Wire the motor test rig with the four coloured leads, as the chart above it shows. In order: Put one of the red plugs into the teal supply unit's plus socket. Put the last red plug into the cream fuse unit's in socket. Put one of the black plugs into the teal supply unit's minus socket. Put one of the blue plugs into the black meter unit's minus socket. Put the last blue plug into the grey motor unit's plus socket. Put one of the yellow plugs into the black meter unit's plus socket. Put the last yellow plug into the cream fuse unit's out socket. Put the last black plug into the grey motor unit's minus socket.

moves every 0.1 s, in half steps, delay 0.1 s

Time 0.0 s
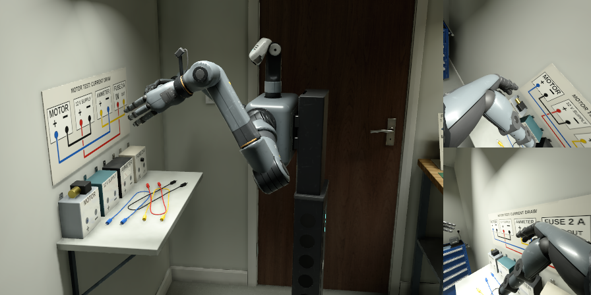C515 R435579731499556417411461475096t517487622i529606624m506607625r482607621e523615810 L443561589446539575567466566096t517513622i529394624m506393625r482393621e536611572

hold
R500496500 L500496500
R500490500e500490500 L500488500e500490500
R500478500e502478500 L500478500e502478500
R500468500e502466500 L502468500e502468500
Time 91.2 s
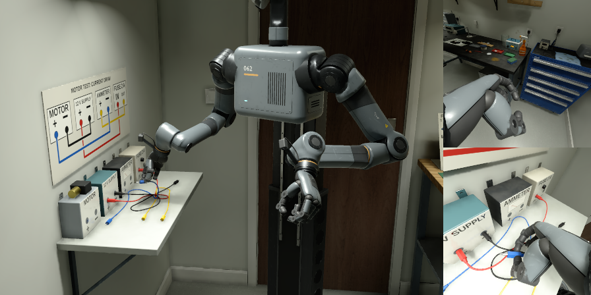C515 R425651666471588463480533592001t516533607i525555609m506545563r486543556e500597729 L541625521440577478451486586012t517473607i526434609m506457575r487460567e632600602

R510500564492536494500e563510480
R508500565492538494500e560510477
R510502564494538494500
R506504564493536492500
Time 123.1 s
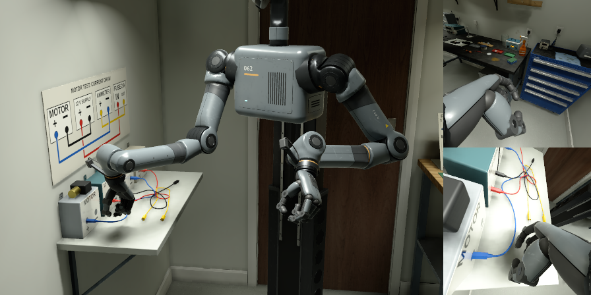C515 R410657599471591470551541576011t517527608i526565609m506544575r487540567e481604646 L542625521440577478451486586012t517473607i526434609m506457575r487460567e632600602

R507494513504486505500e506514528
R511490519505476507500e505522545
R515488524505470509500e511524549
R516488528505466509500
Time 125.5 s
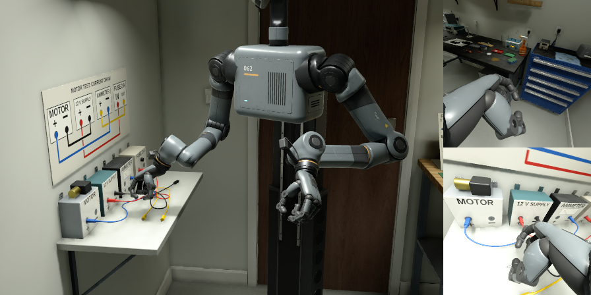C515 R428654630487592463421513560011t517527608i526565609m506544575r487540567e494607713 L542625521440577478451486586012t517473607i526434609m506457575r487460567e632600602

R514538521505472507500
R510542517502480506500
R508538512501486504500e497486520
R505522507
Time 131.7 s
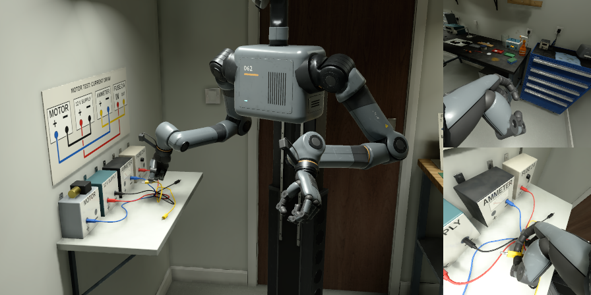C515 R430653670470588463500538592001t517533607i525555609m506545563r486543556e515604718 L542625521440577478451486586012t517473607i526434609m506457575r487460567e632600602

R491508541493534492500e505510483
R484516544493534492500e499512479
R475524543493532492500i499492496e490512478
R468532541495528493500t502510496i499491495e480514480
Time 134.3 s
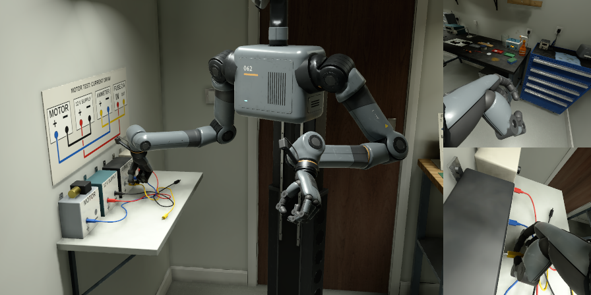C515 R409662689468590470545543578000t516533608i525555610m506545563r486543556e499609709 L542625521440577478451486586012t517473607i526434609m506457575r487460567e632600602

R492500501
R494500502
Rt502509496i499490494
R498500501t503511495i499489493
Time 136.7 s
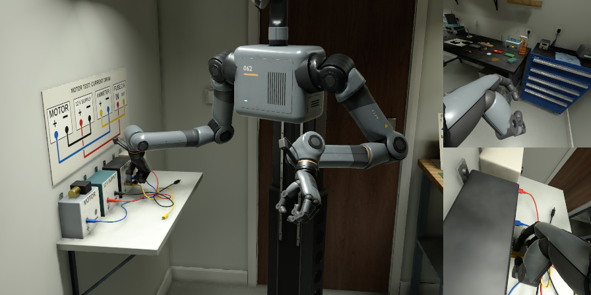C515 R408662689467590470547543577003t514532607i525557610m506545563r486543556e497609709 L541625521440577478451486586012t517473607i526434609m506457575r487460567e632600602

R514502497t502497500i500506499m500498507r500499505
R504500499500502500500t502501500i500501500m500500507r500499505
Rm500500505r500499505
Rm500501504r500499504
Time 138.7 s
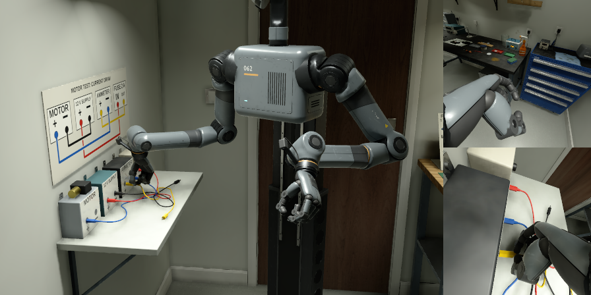C515 R411663689467590471548543577000t517536607i524551609m506544572r487540564e500609708 L541625521440577478451486586012t517473607i526434609m506457575r487460567e632600602

R481498500
R475498501
R470500500
R468500501m500500501r500500501
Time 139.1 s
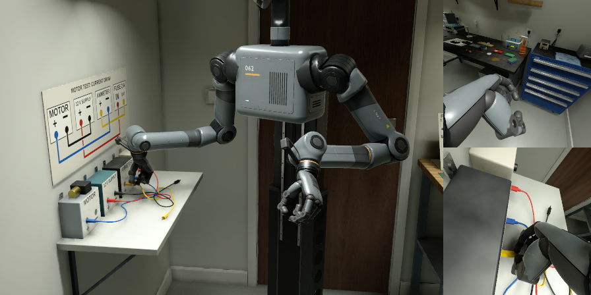C515 R410662688468590470549542576000t516537607i524552609m506544570r487541562e498610708 L542625521439576478451486586012t517473607i526434609m506457575r487460567e632600602

R465498502t501503498i499493497
R464498500t501504498
R470502500i499492497m500500499r500500499
Rt502505498i499491496
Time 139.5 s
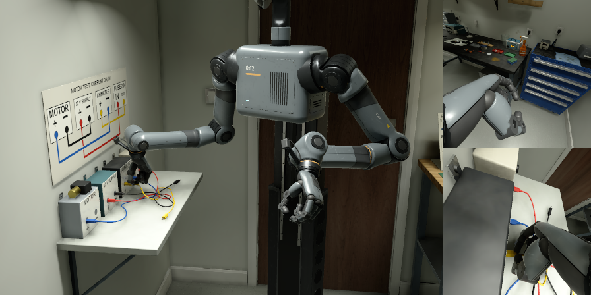C515 R409662689468590471549542576000t516537607i524553609m506544571r487541563e496610707 L543625521439576478451486586012t517473607i526434609m506457575r487460567e632600602

hold
Rt502506497i499490495m500500499
Rr500500499
hold
R478500499t502508496i499489494m500500499
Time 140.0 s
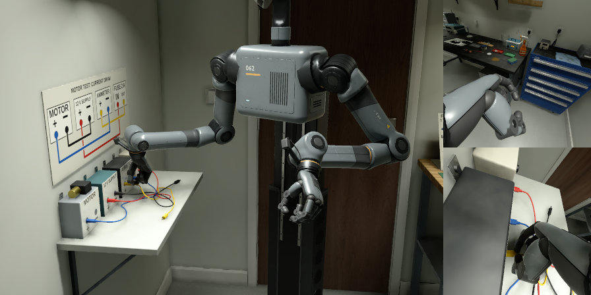C515 R409662689468590471549542576000t516538607i525553609m506544570r487541562e496610707 L543625521439576478451486586012t517473607i526434609m506457575r487460567e632600602

R485500499
R491502499t502509496i499488494m500500499r500500499
R497500499t503509495i499487493m500500499
R501500497
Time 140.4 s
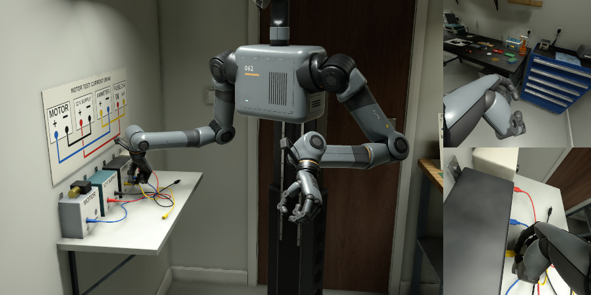C515 R409662689467590471549543576000t516538607i524553609m506544569r487541561e498610708 L542625521439576478451486586012t517473607i526434609m506457575r487460567e632600602

R501500497t503511494i499487492m500500499
hold
R501500497t503513493i499486491m500500499r500501499
hold
Rt504514493i499485490m500500499r500501499
Rr500500499
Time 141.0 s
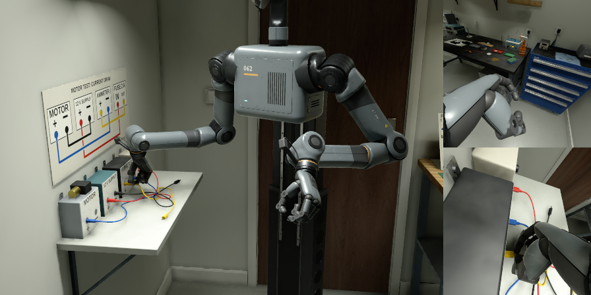C515 R409662689467590471548543576000t516537607i524551609m506544567r487542560e498610708 L541625521440577478451486586012t517473607i526434609m506457575r487460567e632600602

R503500497t503509495i500492493m500500501r500499501
Rt501498500i500504498m500500505r500499504
Rt501491500i501513499m500499507r500498507
R506496500t500489501i501514500m500500506r500500506
R520486503t500491500i501511501m500500504r500500504
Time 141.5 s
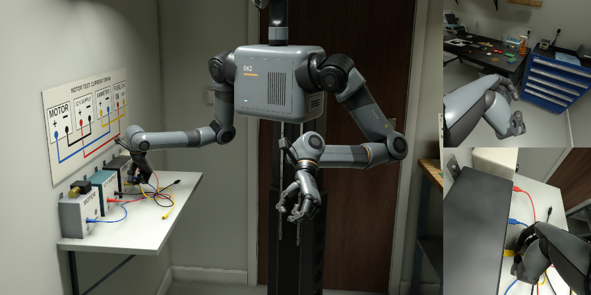C515 R409662688467590470548543577002t517532607i525559608m506543572r487540565e499610708 L541625521440577478451486586012t517473607i526434609m506457575r487460567e632600602

R534476507t500496500i500504501
R546474505e540492518
R550478503t500501500e541492515
R532488501t500501500 L500500500
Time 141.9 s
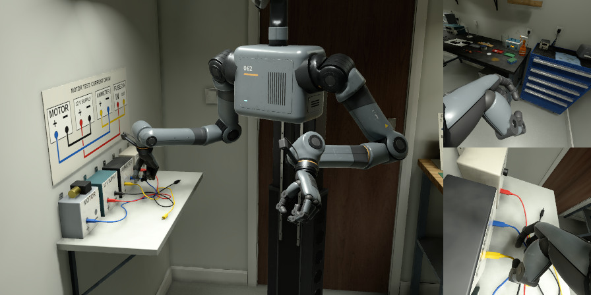C515 R417657689467590471548543577012t517526607i526566609m506544575r487541567e505609710 L541625521440577478451486586012t517473607i526434609m506457575r487460567e632600602

R511496500
R499500498
hold
hold
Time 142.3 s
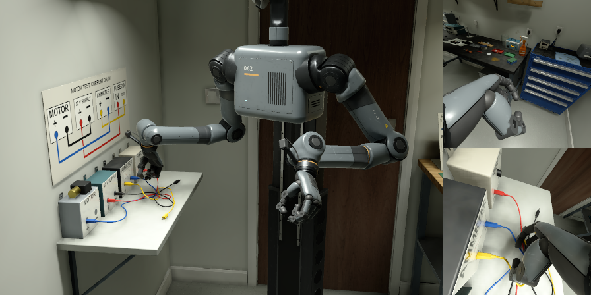C515 R420656689467590471548543577011t517527607i526566609m506544575r487541567e508608711 L541625521440577478451486586012t517473607i526434609m506457575r487460567e632600602

hold
hold
R499498492503492501500
R500496481503484503500
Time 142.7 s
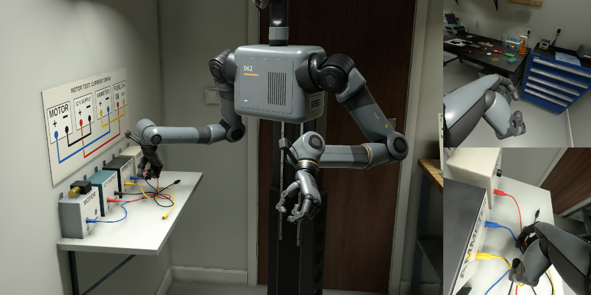C515 R420656689467590470548543577011t517527607i526566609m506544575r487541567e508608711 L541625521440577478451486586012t517473607i526434609m506457575r487460567e632600602

R501494472505476507500 L500500500
R501492468507470508500
R504492464507466508500
R504492463507466508500e496488525
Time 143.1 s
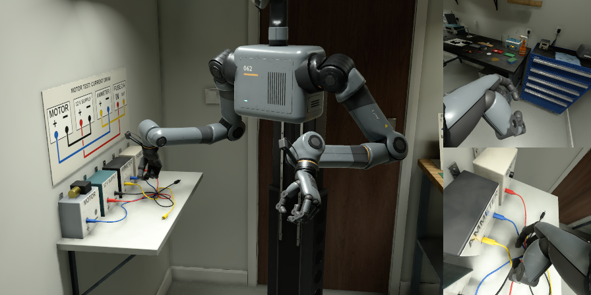C515 R420655683469590468530541586011t517527607i526566609m506544575r487541567e508607713 L541625521440577478451486586012t517473607i526434609m506457575r487460567e632600602

R502492463508466510500
R499494462508466510500
R497496463507466508500
R495496463507466508500
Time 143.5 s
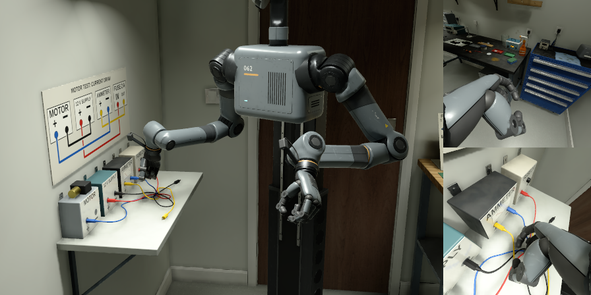C515 R420654675472590466504536593011t517527607i526566609m506544575r487541567e507605717 L541625521440577478451486586012t517473607i526434609m506457575r487460567e632600602

R495498463507464508500
R495498463507464508500e480488520
R495500463507466508500e477488519
R497500463507466508500e478490516
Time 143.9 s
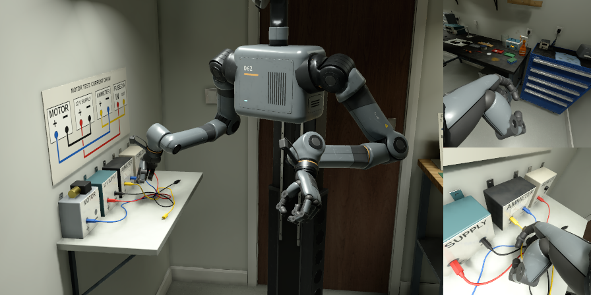C515 R420653667476590464477530592011t517527607i526566609m506544575r487541567e504603721 L542625521440577478451486586012t517473607i526434609m506457575r487460567e632600602

R506500462507466508500e485490516
R518500460507466508500
R534500458508466510500
R550500455506466511500
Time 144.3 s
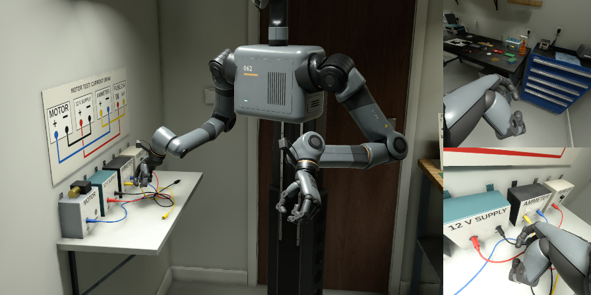C515 R422653658479591464453523585011t517527607i526566609m506544575r487541567e500601724 L541625521440577478451486586012t517473607i526434609m506457575r487460567e632600602

R564500454507466508500e505486520
R575502454507466508500e502486518
R576508452507466508500e503490514
R572516453507466508500e500494506
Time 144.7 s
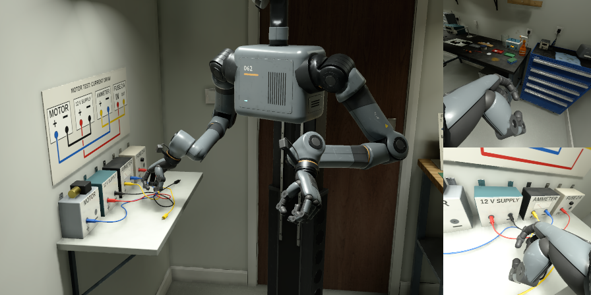C515 R436654648482592464431514571011t517527607i526566609m506544575r487541567e501598728 L542625521440577478451486586012t517473607i526434609m506457575r487460567e632600602

R559528458506468506500e496500499
R544540463504472505500e492504494
R526542472504480505500e488506491
R512536481501488504500
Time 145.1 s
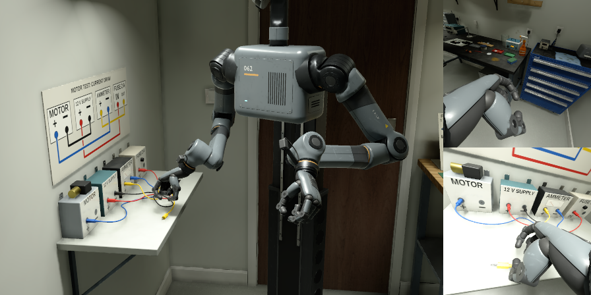C515 R448660639485593465417507555011t517527607i526566609m506544575r487541567e500598728 L542625521440577478451486586012t517473607i526434609m506457575r487460567e632600602

R506522492500494500500
hold
hold
R500500500
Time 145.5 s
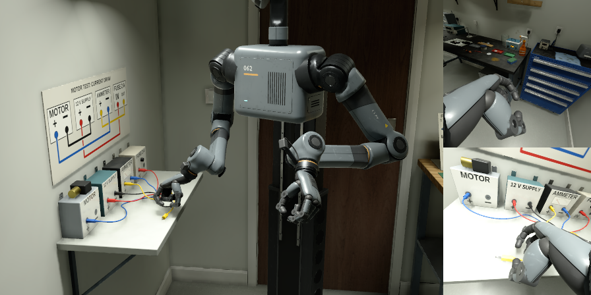C515 R449664638486593465414506551011t517527607i526566609m506544575r487541567e499599726 L541625521440577478451486586012t517473607i526434609m506457575r487460567e632600602

hold
hold
hold
R496512495
R494526489500498500500
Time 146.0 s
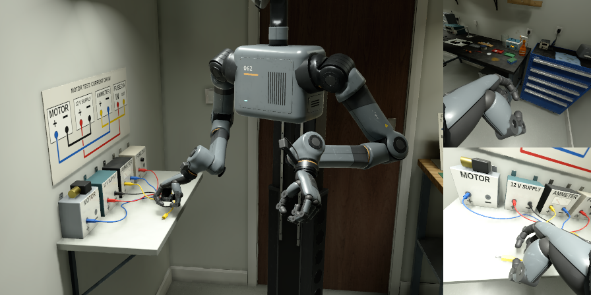C515 R449664638486593465414506551011t517527607i526566609m506544575r487541567e499599726 L541625521440577478451486586012t517473607i526434609m506457575r487460567e632600602

R494536489
R495538493
R496532495
R499522498
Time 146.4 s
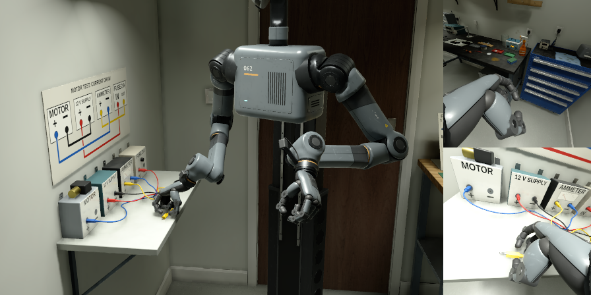C515 R448672636486593465414506551011t517527607i526566609m506544575r487541567e498601723 L541625521440577478451486586012t517473607i526434609m506457575r487460567e632600602

R500510500
hold
Rt500499501
hold
Rt500501501i500497500
Rt500504501i500495500
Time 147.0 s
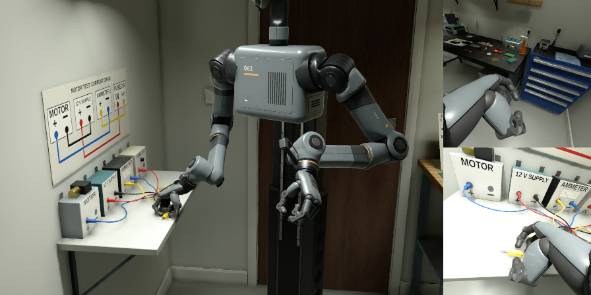C515 R448674635486593465414506551010t517528607i526566609m506544575r487541567e498602722 L542625521440577478451486586012t517473607i526434609m506457575r487460567e632600602

hold
Ri500495500
Ri499495500
Rt499502500i499495500
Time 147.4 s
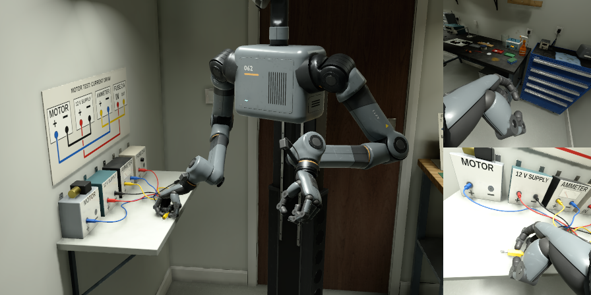C515 R448673635486593465414507550005t518531607i525561609m506544575r487541567e498602722 L542625521440576478451486586012t517473607i526434609m506457575r487460567e632600602

Ri499495500
Rt500500499i500498499r500500499
Rt501506497i500494495m500500497r500500497
Rt501512495i499489492
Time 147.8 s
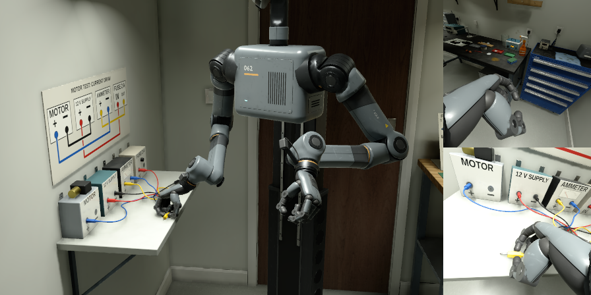C515 R448674635486593465414507551003t518531607i525556609m506544575r487541567e498602722 L542625521440577478451486586012t517473607i526434609m506457575r487460567e632600602

Rm500500497r500500497
R499496503t501510497i499492496m500500497r500500497e493498505
R499488504t501507498i499495498m500500497r500500497e494496506
R499476503t502506498m500500497r500500497e498494507
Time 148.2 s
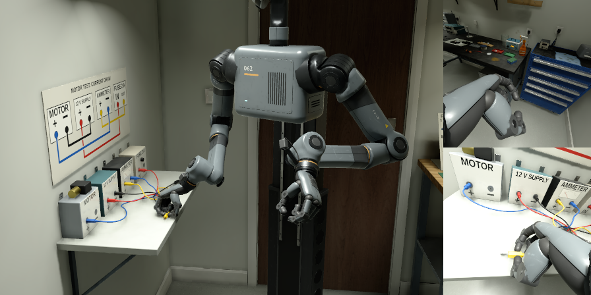C515 R448673635486593465414506551001t517532606i525555608m506544571r487541563e498602722 L542625521440577478451486586012t517473607i526434609m506457575r487460567e632600602

R500470500i500494497m500500497r500500497e500494506
R500468500t502505498i500495498m500500497
R500468500m500500497r500501498
R500478500m500500497r500501498
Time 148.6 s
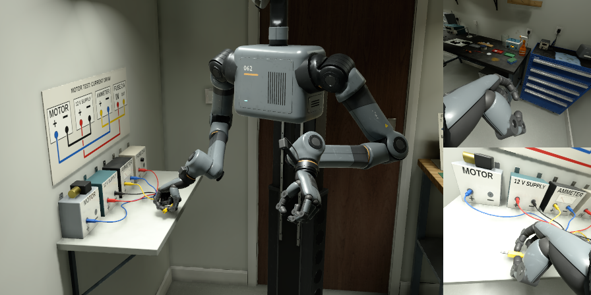C515 R448667636486593465414507551000t517533607i525555608m506544567r487541559e497601724 L541625521440577478451486586012t517473607i526434609m506457575r487460567e632600602

Rt501507498i499493497
R500500500
Rm500501499r500501499
hold
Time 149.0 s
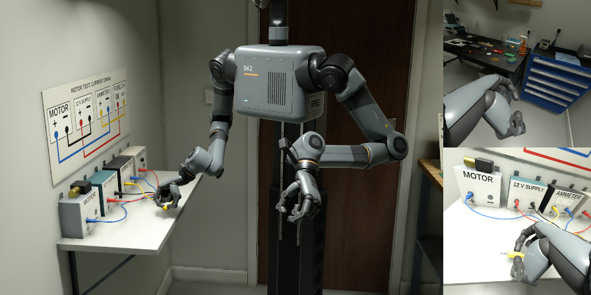C515 R448665636486593465414506551000t517533607i525555609m506544565r487542558e498600725 L541625521440577478451486586012t517473607i526434609m506457575r487460567e632600602

hold
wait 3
R499498503
R498490518495506498500
R494480536491514493500
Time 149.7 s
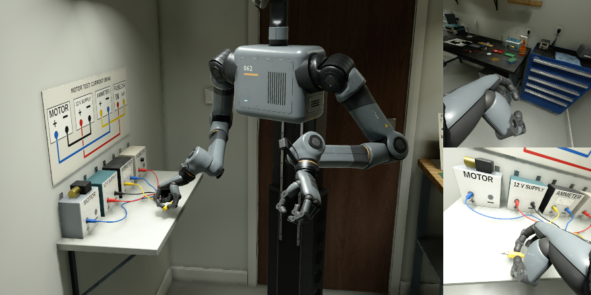C515 R448665636486593465414506551001t517533607i525555609m506545564r486543557e498600725 L541625521440577478451486586012t517473607i526434609m506457575r487460567e632600602

R490470556488524489500
R489462570483528487500e532460548
R489462576482530485500e536450553
R490466578482530485500e540448547
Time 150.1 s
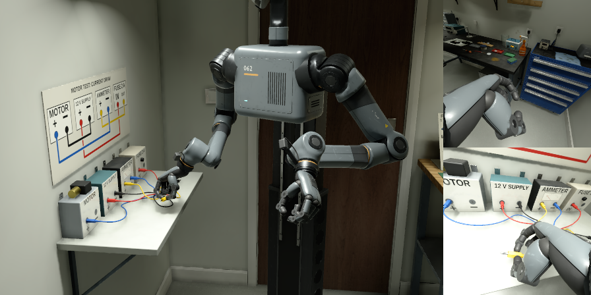C515 R446659646487590458424518562001t517533607i525555609m506545564r486543557e503594733 L541625521440577478451486586012t517473607i526434609m506457575r487460567e632600602

R489474582482530485500
R490482584482530485500t503508497
R491488588483530487500i500493496
R492496592483530487500t503509496i499491495e545442526
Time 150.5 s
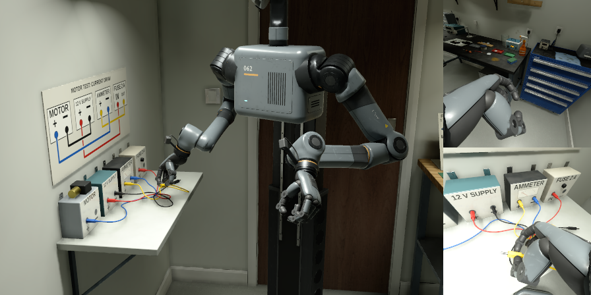C515 R444653664487585449442535574001t517533607i525555609m506545564r486543557e513582742 L541625521440577478451486586012t517473607i526434609m506457575r487460567e632600602

R491500594482530485500t502511495i499490493e543444521
R491500594482530485500t502509496i499491495m500500499e561466499
R491502594484530485500t502507497i500493496e572488483
R493502594482530485500e575508465
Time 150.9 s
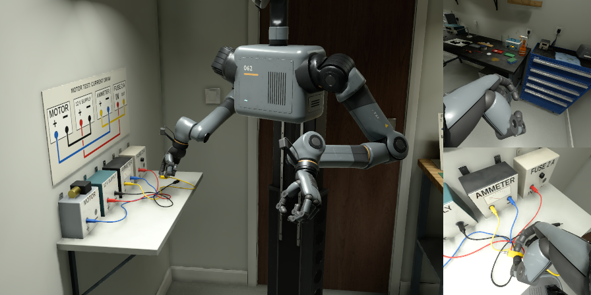C515 R442652684483579441464551578000t517533607i525555609m506545564r486543557e525572746 L541625521440577478451486586012t517473607i526434609m506457575r487460567e632600602

R493500594482530485500e562516461
R495502593482530485500i499492495e541514471
R493502594484530485500i500493496e519506487
R491504594484530485500i499492495e505504496
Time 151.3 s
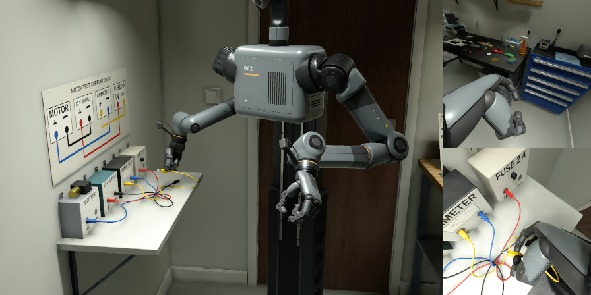C515 R440652704477572435488565575000t518533607i525555609m506545563r486543557e538573739 L542625521440577478451486586012t517473607i526434609m506457575r487460567e632600602

R489504595482530485500i500493496e493506498
R487508596482530485500t502508496i499492495e484508503
R482514598482530485500t502510496i499490494e471528497
R475524596484528485500t502511495i499489493e460550489
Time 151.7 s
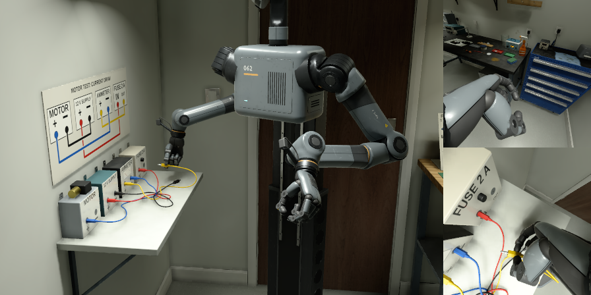C515 R438653724470566431512574566000t518533607i525555609m506545563r486543557e537574739 L541625521440577478451486586012t517473607i526434609m506457575r487460567e632600602

R470530589485526488500t503513494i499488492e450564478
R468534577488522490500t503514493i499486491e442556480
R474532558492516490500t503515493i499486490e447532494
R479522542495510493500
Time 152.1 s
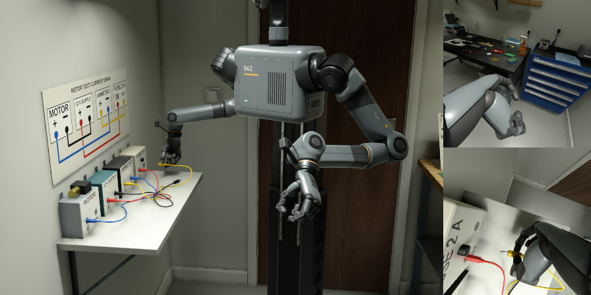C515 R432659743462561430531580552000t517533607i525555609m506545563r486543557e527586735 L541625521440577478451486586012t517473607i526434609m506457575r487460567e632600602

R489510523499506498500
Rt503511495i499489493
R502500499t502506497i499493495r500501499
R502500499500500500500
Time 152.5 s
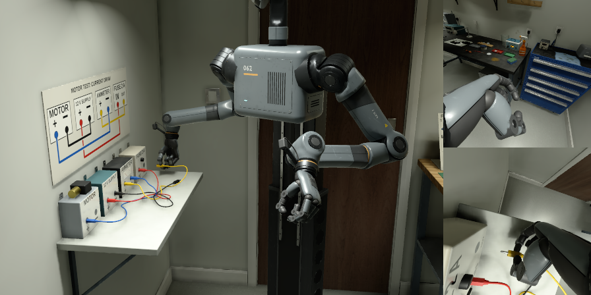C515 R429662749460560430535580549000t517533607i525555609m506545563r486543557e521588736 L541625521440577478451486586012t517473607i526434609m506457575r487460567e632600602

hold
hold
hold
hold
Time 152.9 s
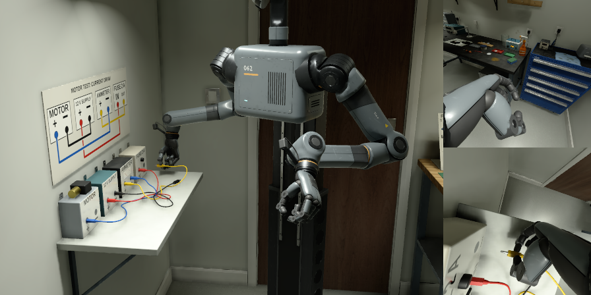C515 R429662749460560430535580549001t517533607i525555609m506545563r486544556e521588736 L541625521440577478451486586012t517473607i526434609m506457575r487460567e632600602

hold
R478500504500496500500
R456500507500494500500
R448500510501494502500
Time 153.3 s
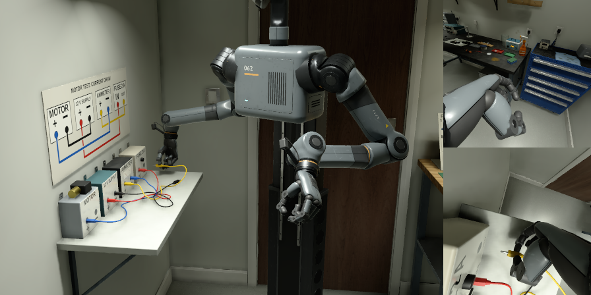C515 R426662750462560430534580549001t517533607i525555609m506545563r486544556e519588736 L542625521439576478451486586012t517473607i526434609m506457575r487460567e632600602

R456502507501496502500
R470500506
R484498502
R492498501
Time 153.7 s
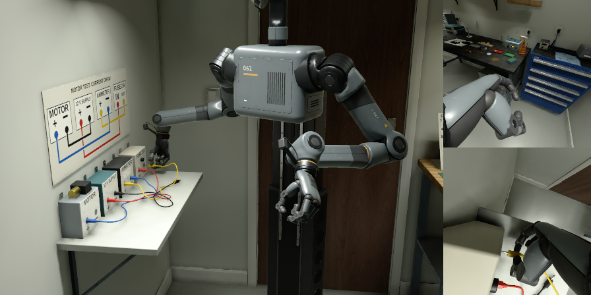C515 R418662751463560429533580550001t517533607i525555609m506545563r486544556e510588738 L541625521440577478451486586012t517473607i526434609m506457575r487460567e632600602

R494500500
R492500501
R492500501
R494500502
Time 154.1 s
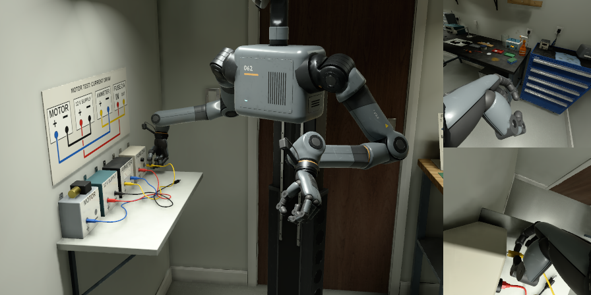C515 R416662751463560429533580550001t517533607i525555609m506545563r486544556e508588738 L542625521440577478451486586012t517473607i526434609m506457575r487460567e632600602

Rt503508497i500492495
Rt503510496i499490494
Rt503511495i499489493
Rt503514493i499487491
